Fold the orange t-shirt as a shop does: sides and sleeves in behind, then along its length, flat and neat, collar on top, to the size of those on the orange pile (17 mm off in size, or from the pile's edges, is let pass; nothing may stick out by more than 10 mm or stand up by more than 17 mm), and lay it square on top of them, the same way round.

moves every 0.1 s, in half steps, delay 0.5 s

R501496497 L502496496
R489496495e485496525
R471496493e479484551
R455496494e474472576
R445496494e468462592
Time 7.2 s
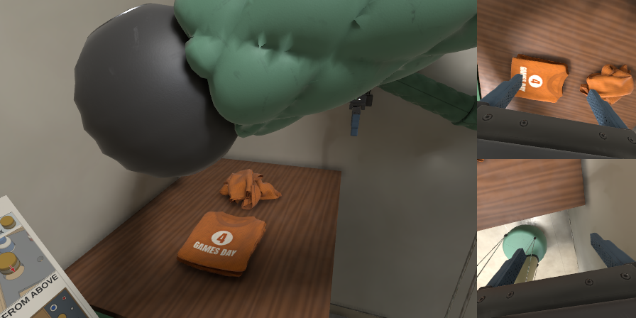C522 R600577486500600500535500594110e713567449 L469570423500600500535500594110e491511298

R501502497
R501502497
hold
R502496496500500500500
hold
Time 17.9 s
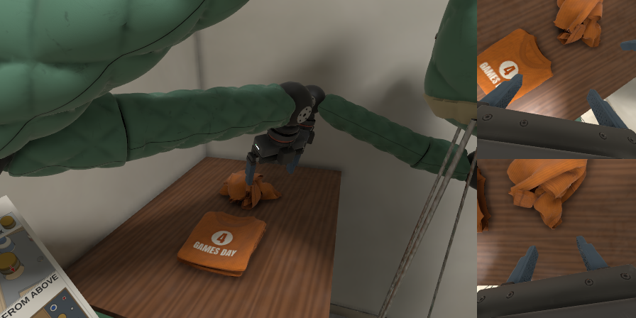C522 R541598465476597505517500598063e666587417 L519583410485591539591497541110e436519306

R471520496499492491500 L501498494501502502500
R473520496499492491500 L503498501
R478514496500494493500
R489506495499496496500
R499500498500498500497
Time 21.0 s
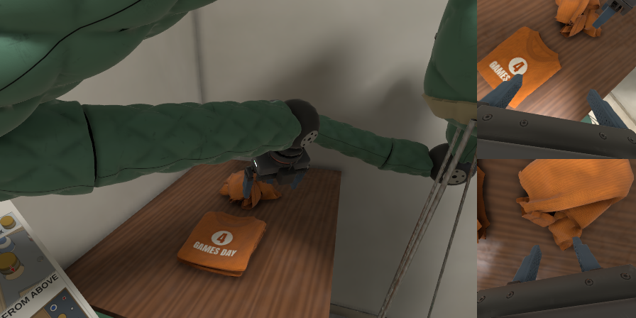C522 R524610462492600500501500600054e646585426 L518585398485587548595500530110e436515289

R500508500499500498500
R500508500
R500508500501500497500
R500510500
R499508498
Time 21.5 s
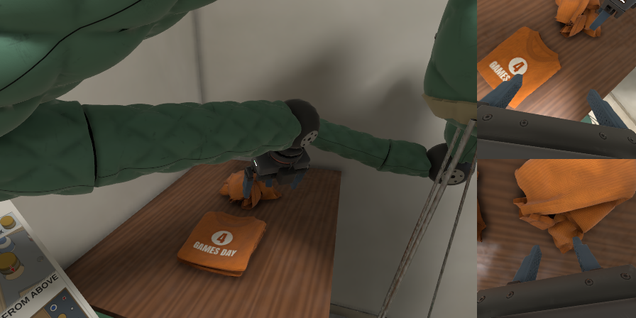C522 R524612462494600500501500600054e645585426 L518585398485587548595500530110e436515289

R499508498499500498500
R500508500
R500508500501500497500
R500508500
R500508500499500498500
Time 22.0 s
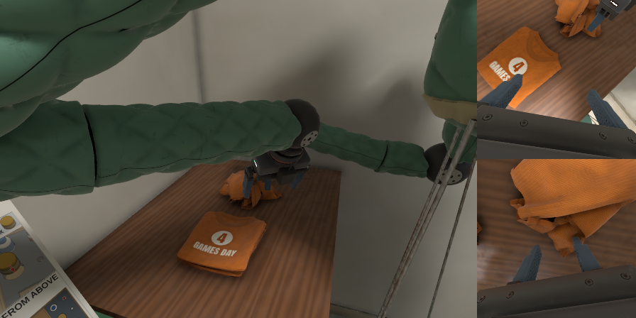C522 R523615462496600500502500600054e644585426 L518585398485587548595500530110e436515289

R500508500499500498500
R500508500
R502508499
R502508499
R502510499
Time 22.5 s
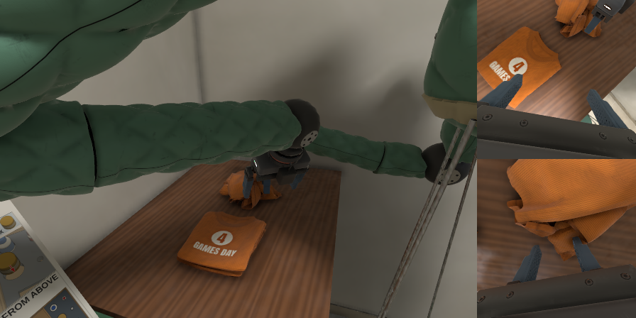C522 R522619462499600500502500600054e642585426 L518585398485587548595500530110e436515289

R503510501
R503508501
R503508501
R502510499
R502510499
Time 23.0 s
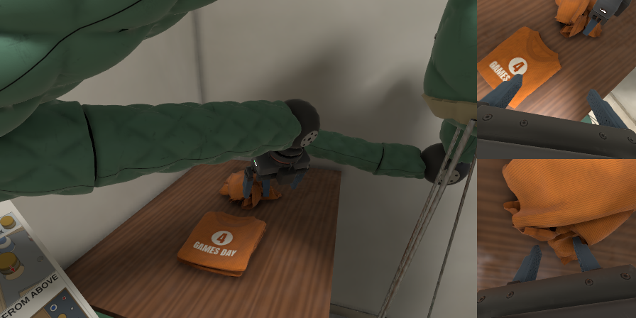C522 R522621462500600500502500600054e642585426 L518585398485587548595500530110e436515289

R502510499
R503510501
R504510499
R504510499
R503496501
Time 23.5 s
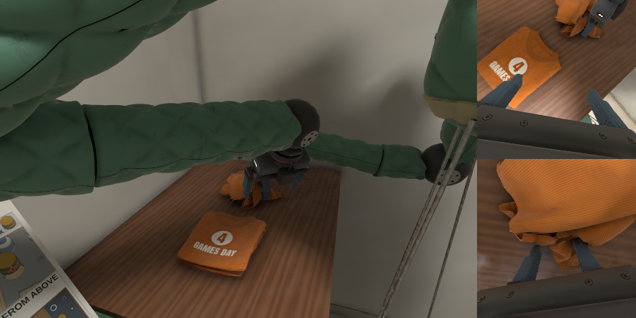C522 R522624462500600500502500600054e642585426 L518585398485587548595500530110e436515289

hold
hold
hold
hold
hold
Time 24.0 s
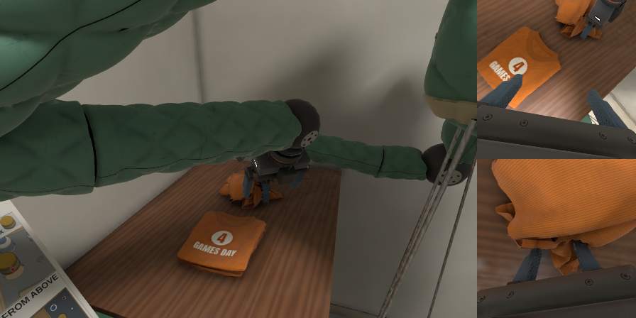C522 R521627462499600500502500600054e642585425 L518585398485587548595500530110e436515289

hold
hold
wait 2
R504500499
hold
hold
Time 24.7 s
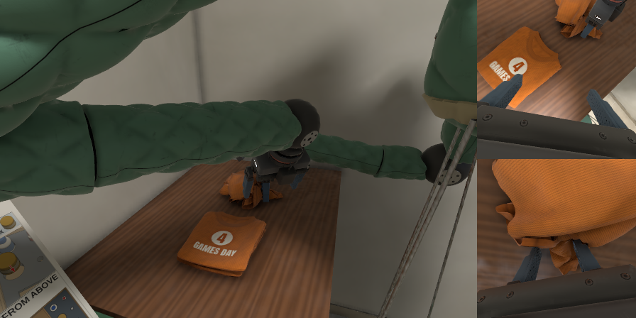C522 R521626462499600500502500600054e642585426 L518585398485587548595500530110e436515289

R503502501
hold
hold
R504502499
hold
R504502499500500500496
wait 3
R503502498499500498493
hold
R503502498497500499493
hold
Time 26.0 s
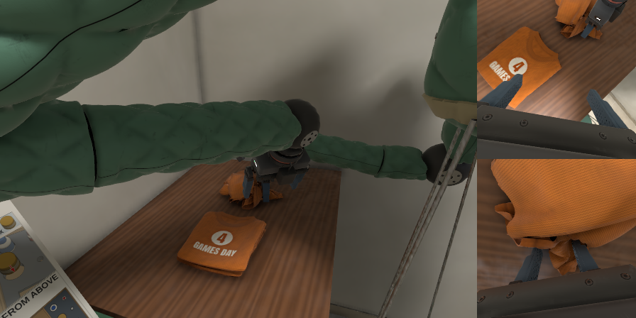C522 R522627462499600501502499600050e643585426 L518585398485587548595500530110e436515289

hold
hold
R503504498500500500494
hold
R503502498
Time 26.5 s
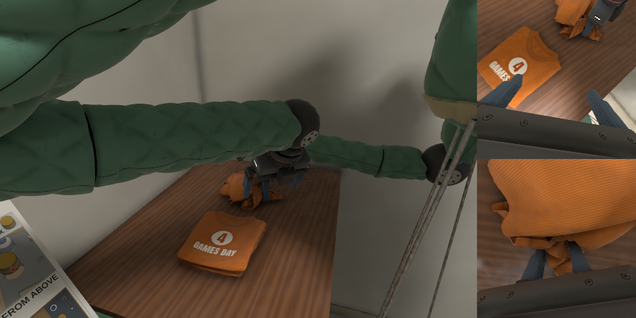C522 R522627462500600500502500600037e642585426 L518585398485587548595500530110e436515289

R503502498497500499500
R503502498497500499493
hold
hold
hold
R503502498500500500493
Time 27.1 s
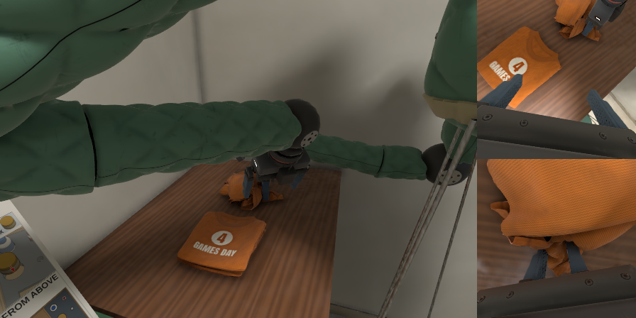C522 R522627462499600501502499600031e643585426 L518585398485587548595500530110e436515289

hold
R503502498497500499500
hold
R503502498500500500494
R503502498500500500500
hold
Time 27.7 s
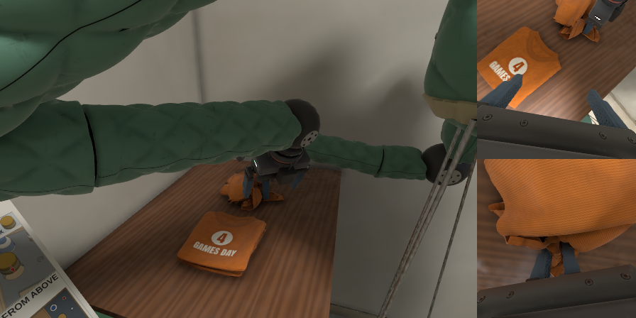C522 R522627462499600501502499600018e642585426 L518585398485587548595500530110e436515289

hold
R502502496497500499495
hold
R503502498
hold
hold
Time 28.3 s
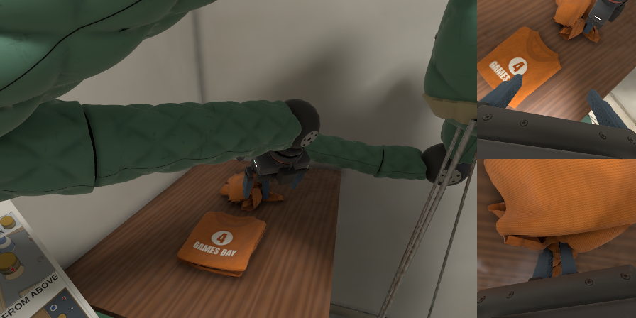C522 R522627462500600501502499600013e642585426 L518585398485587548595500530110e436515289

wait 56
R503500498500498500500
R503486498
R503470498
R503458501
R503452501500500500495
R501450502501500502500
R499450503501500504500
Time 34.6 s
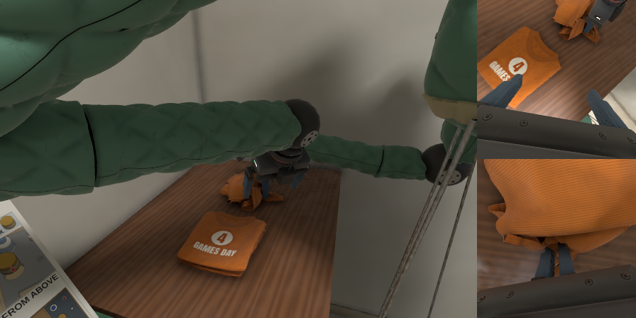C522 R522627462500600500502500600008e642585426 L518585398485587548595500530110e436515289

R497446507501500512500
R495444511500502517500
R495442513501504519500
R495440513502504521500
R495440513502504521500
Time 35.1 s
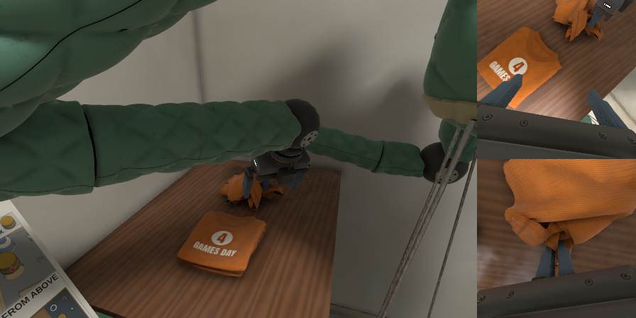C522 R522617462499600500501500600005e642585427 L518585398485587548595500530110e436515289

R495438513500502522500
R495436513500502522500
R492436513500504522500e494502495
R493434515501504523500e490502492
R493432515501504523500
